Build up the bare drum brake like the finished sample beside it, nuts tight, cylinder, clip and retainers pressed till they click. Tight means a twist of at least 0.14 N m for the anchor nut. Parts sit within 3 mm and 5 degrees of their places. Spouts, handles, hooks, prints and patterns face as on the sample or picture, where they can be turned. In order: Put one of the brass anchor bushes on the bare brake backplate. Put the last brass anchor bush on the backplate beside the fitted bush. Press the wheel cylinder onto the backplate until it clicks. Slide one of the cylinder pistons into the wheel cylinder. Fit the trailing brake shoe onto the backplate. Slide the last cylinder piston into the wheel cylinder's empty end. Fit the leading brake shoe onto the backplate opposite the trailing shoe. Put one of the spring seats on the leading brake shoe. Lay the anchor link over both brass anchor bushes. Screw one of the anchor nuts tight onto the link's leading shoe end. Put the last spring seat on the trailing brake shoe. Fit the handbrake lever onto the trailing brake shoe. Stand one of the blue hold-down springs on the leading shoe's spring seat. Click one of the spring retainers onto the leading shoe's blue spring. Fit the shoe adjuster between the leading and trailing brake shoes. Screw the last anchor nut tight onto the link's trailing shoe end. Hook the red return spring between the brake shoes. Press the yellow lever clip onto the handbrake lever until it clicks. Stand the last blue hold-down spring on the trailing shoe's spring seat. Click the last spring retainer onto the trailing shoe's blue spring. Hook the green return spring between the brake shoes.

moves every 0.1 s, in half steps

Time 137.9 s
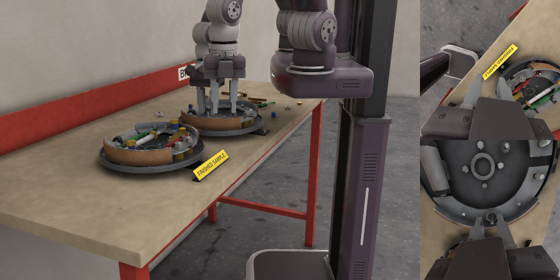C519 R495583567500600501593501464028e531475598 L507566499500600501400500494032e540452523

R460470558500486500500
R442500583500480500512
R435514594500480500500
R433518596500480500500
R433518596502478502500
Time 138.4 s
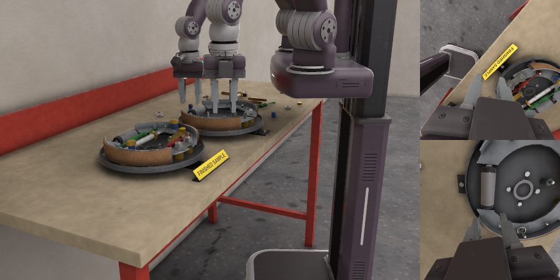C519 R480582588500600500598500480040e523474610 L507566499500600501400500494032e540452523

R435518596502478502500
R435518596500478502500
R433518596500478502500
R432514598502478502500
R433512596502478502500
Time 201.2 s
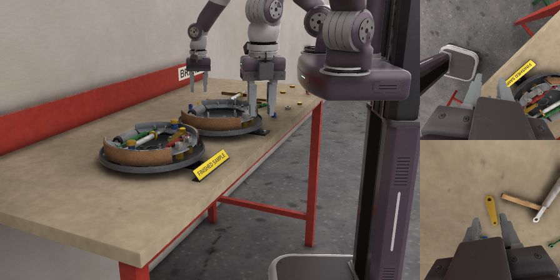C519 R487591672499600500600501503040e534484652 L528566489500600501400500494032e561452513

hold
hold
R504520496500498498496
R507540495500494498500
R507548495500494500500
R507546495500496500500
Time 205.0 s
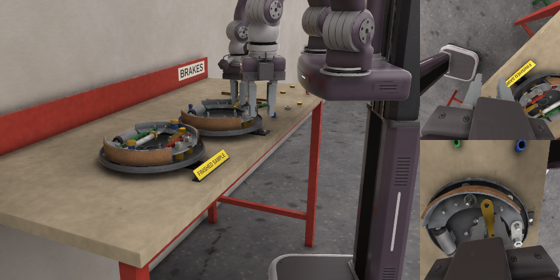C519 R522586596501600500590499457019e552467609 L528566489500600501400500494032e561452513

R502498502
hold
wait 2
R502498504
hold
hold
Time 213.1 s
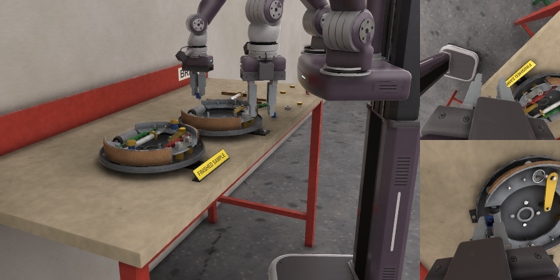C519 R489580604500600501591500459017e538474616 L528566489500600501400500494032e561452513

R527488388498496500500
R527490386498496500500
R527490386498496500500
R526492392498496500500
R523494402
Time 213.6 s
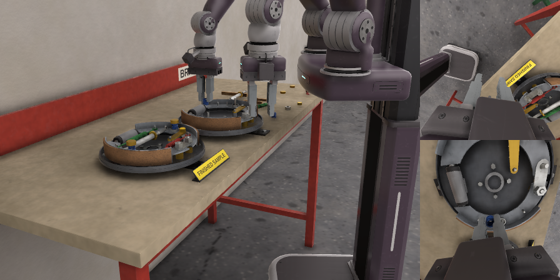C519 R495578574500600501593501462017e542475600 L528566489500600501400500494032e561452513

R517500427498498500500
R513508453
R508508479
hold
hold
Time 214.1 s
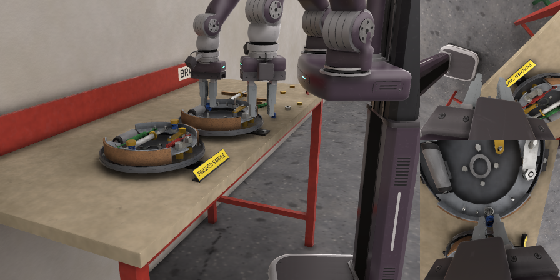C519 R497579565500600500593500463017e543478594 L528566489500600501400500494032e561451513

hold
R502498500
hold
R500498502500498500500
R498500504500496500500
hold
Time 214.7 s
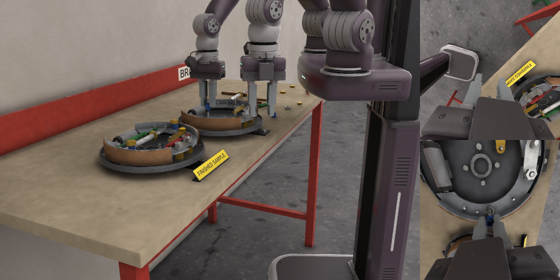C519 R496579565500600500593500464017e542478594 L528566489500600501400500494032e561451513

R502500504
R502502504
R502506502
R502508502
R502508502
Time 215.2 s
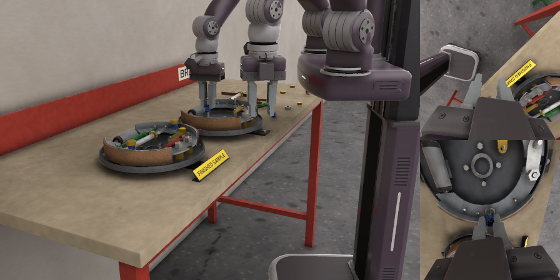C519 R496581565500600500593500464017e542479594 L528566489500600501400500494032e561451513

R502508502
R502508500500500500500
R502508500
R502508502
R502508502
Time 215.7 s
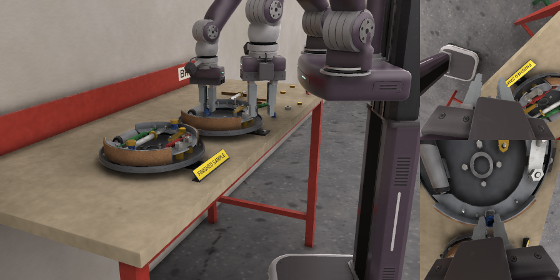C519 R496583565500600501593500464017e541481593 L528566489500600501400500494032e561451513

R502508502
R502508502
R502508502
R502506502
R502506502
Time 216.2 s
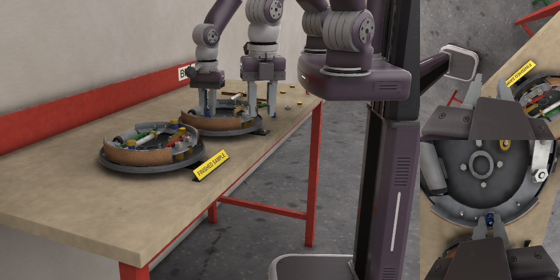C519 R496586565500600501593500464017e540482593 L528566489500600501400500494032e561451513

R502508502
R502508502
R502506500
hold
hold
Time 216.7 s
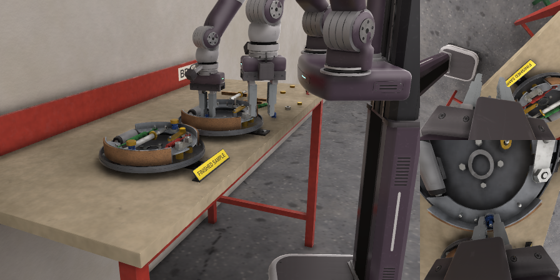C519 R496588565500600501593500464017e540483592 L528566489500600501400500494032e561451513

hold
R502500500500500500510
R502496500500500500505
R504476504
R507456515
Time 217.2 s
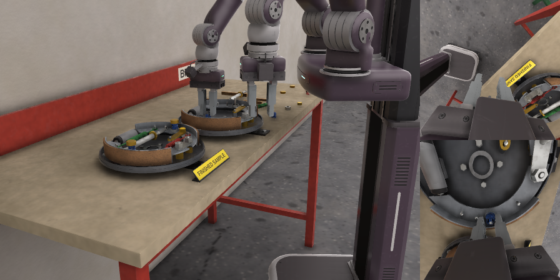C519 R496584565500600501593500464022e541482593 L528566489500600501400500494032e561452513

R522462548
R536478586500500500518
R542490606500502500500
R545496613
R547500615500502498500
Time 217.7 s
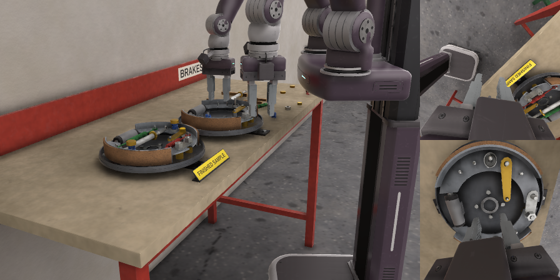C519 R505580587500600500593500463040e547470606 L528566489500600501400500494032e561452513

R549502615
R549502615502502500500
R549502615
R551502615502502498500
R551502615502502498500
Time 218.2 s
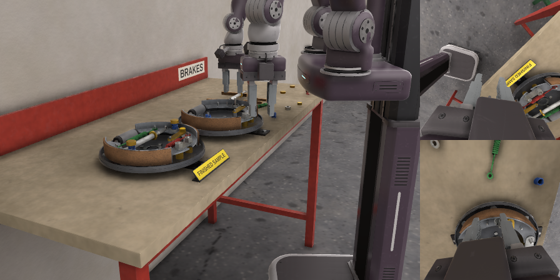C519 R520581621500600499592499462040e553463623 L528566489500600501400500494032e561452513

R553506614
R555508614504502500500
R555508614
R556508612502502498500
R558508612502502498500
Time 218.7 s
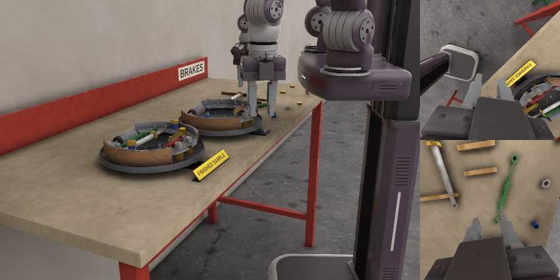C519 R535583651500600498592499460040e560461640 L528566489500600501400500494032e561452513

R558510612504502498500
R560510610504502498500
R562508610
R564508609504502498500
R564508609
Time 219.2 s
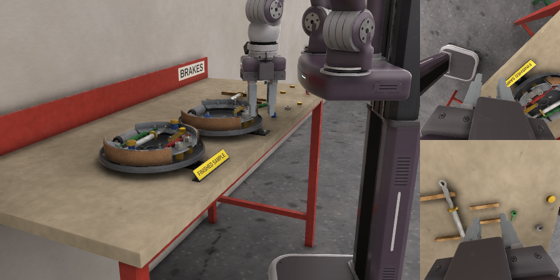C519 R552586680500600499591500458040e568463658 L528566489500600501400500494032e561452513

R566506607502502498500
R568506607
R568506607502502498500
R568504607
R568504605
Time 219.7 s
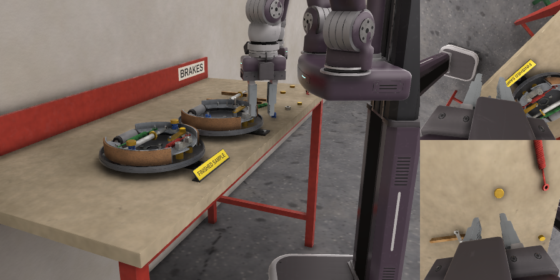C519 R570587709500600498590500457040e579469675 L528566490500600501400500494032e561452513

R569504603502502498500
R571506603
R571508601504502498500
R567508597504502498500
R562508590502502498500
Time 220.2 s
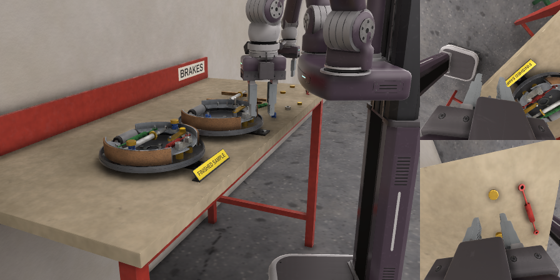C519 R589590736500600499589500455040e590478689 L529566490500600501400500494032e561452513

R546510567
R530512543
R516506522
hold
R500498498
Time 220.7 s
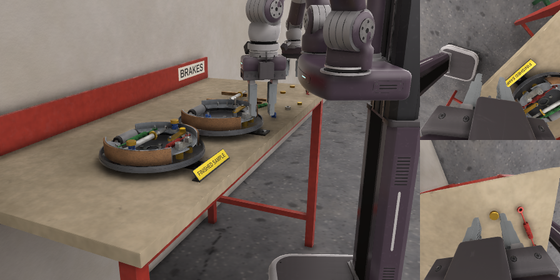C519 R594592744500600499589500455040e594485694 L529566490500600501400500494032e561452513

hold
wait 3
R498498498
hold
hold
hold
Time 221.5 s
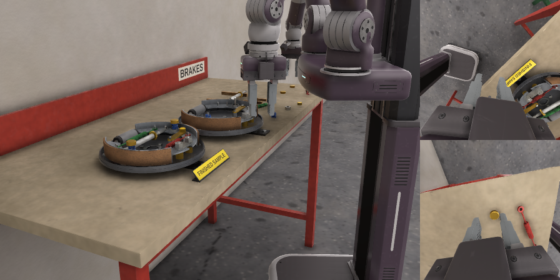C519 R594592744500600500589499455040e594485694 L529566490500600501400500494032e561452513

R503518490
R504540480
R504546480502502500500
R504544484
R503534490
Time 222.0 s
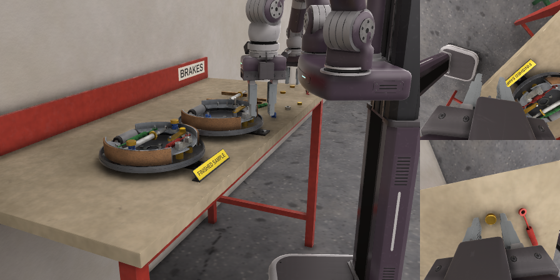C519 R595601740500600500589500454040e594490696 L529566490500600501400500494032e561452513

R500522496
hold
hold
R500502500
R500502500500500502460
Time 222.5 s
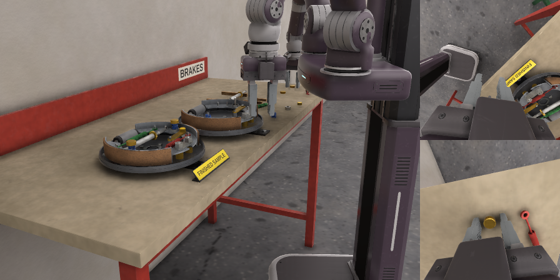C519 R595604740500600500589500454039e594492697 L529566490500600501400500494032e561452513

hold
hold
hold
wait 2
R498478496
R493456489
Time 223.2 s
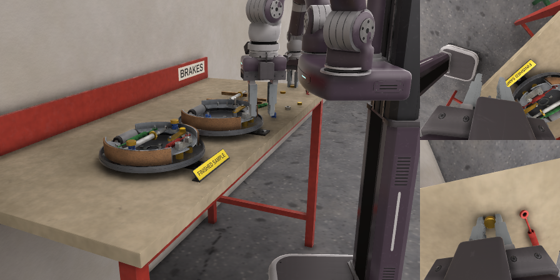C519 R595603739500600500589500454022e594490696 L529566490500600501400500494032e561452513

R474452459
R453460429
R438470410
R431480401498498500500
R431486399
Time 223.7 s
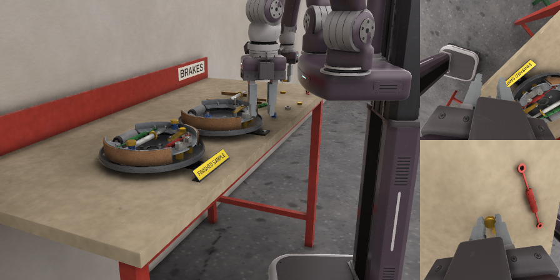C519 R581593721500600501589500455022e586476684 L529566490500600501400500494032e561452513

R431488399498498502500
R433490399498498502500
R433492399498498502500
R433492397498498502500
R433490397
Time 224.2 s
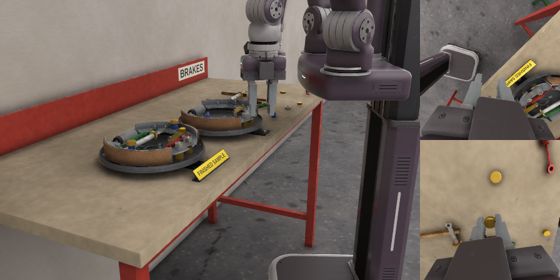C519 R562591694500600501590500456022e574468670 L528566490500600500400500494032e561452513

R436488395498498502500
R436488395
R438488394496498502500
R440486394
R440484394498498502500
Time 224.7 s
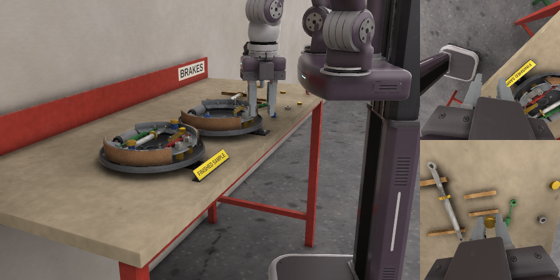C519 R545587666500600501590500457022e562463652 L528566489500600501400500494032e561452513

R440484392
R442484392496498502500
R444484390
R446486390496498502500
R446486390
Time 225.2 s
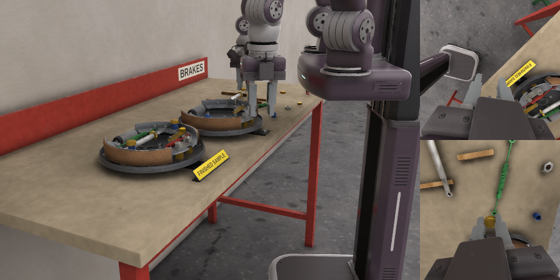C519 R530584640500600501591500459022e556462632 L528566489500600501400500494032e561452513

R448488389496498500500
R448490389
R450492389496498500500
R453492387
R453494387498498502500
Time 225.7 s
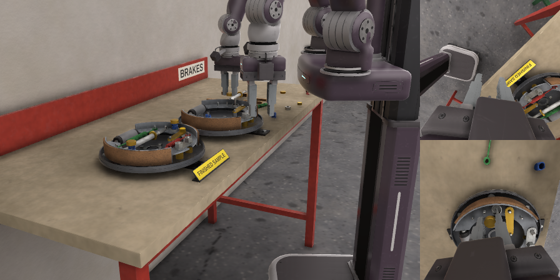C519 R515581610501600501592500460022e550465616 L528566489500600501400500494032e561452513

R453496387498498502500
R455496387
R456496389496498500500
R458498394
R461500402498498502500
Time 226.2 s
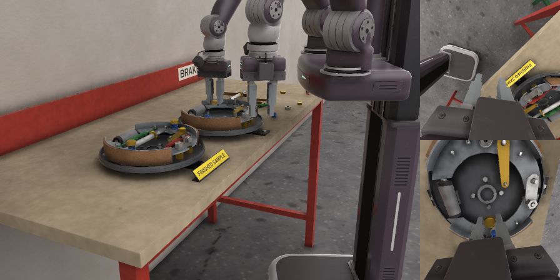C519 R501581577501600501592499462022e544474600 L528566489500600501400500494032e561452513

R471504427
R482508454
R492506477
hold
hold
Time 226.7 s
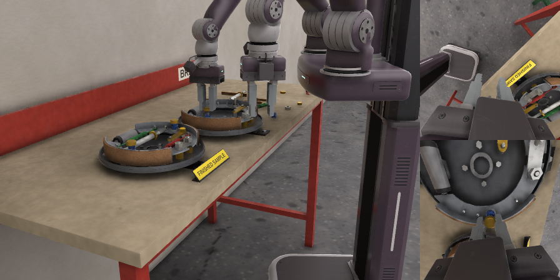C519 R496582565500600500593500462022e541480593 L528566489500600501400500494032e561451513

hold
hold
hold
R504498504
hold
hold
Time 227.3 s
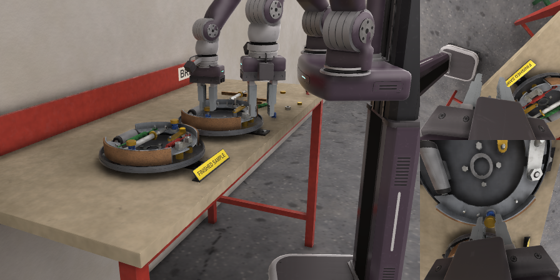C519 R496582565500600500593500462022e541479594 L528566489500600501400500494032e561451513

hold
R502498502500498500500
R502500500
R504500500502496500500
hold
R504500502
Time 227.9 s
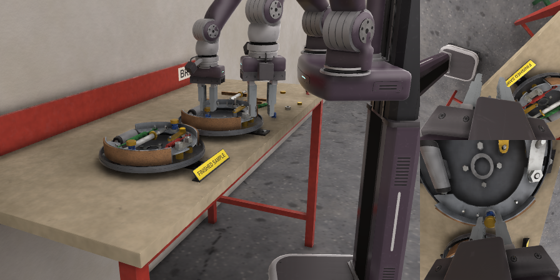C519 R496583565500600501594501465022e541480593 L528566489500600501400500494032e561451513

R502504502
R502506502
R502506502
R502506502
R502510502
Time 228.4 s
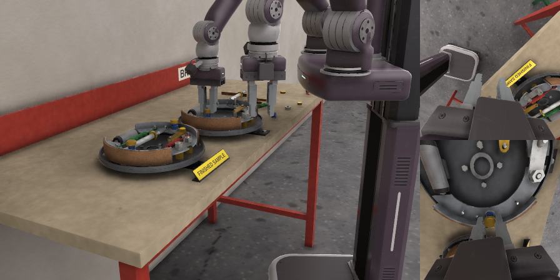C519 R496584565500600501594501465022e541481593 L528566489500600501400500494032e561451513

R502512502
R502510502
R502514504
R502518504
R502520504
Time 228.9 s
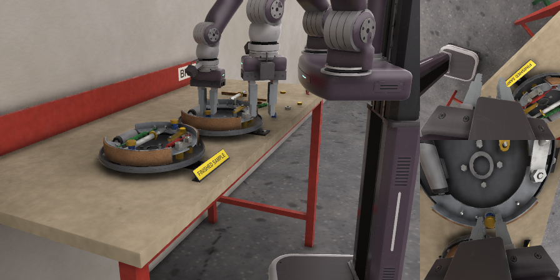C519 R496585565499600501594501465022e540482593 L529566489500600501400500494032e561451513

R502522504500500498500
hold
hold
R502510502
R502502502500500500500
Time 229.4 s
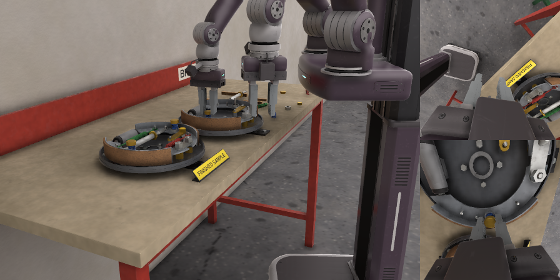C519 R496585565500600501594500465022e540482593 L529566489500600501400500494032e561452513

R502500502
R502498502500500500510
R502498502500500500506
R502494502
R502478504
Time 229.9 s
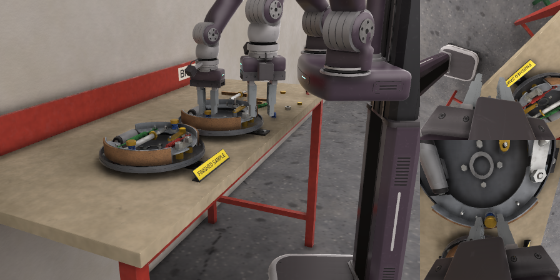C519 R496585565500600501594500465028e541481593 L528566489500600501400500494032e561452513

R505462513
R512466545
R518480584500502500512
R522492607500504500500
R525502615500504500500
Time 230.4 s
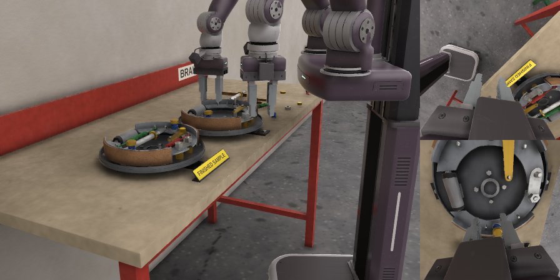C519 R499578578500600501593501464040e544472603 L528566489500600501400500494032e561451513

R525506617500504500500
R525506617
R525508617502504498500
R525508617
R525508617502504500500
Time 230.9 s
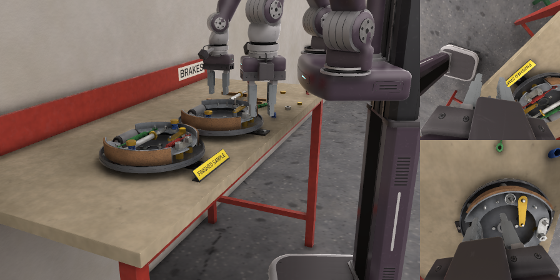C519 R506580612500600499592500460040e547466619 L528566489500600501400500494032e561452513

R525510617502504500500
R525510617502504500500
R525510619502504500500
R525512617502504500500
R525510617504504500500
